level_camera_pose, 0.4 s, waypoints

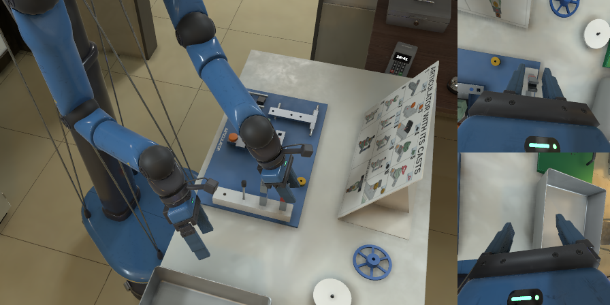R -79 995 530, 41 82 -39, -3 -42 -91, 86. L 137 1028 684, 42 90 -13, -30 0 -95, 37. Base. Camera 1157, -2 78 62, 100 2 0
R480749382541582461497458409086 L534757421542590487470500405037 B500500500

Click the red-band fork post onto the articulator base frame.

L534759421542590487470500405007
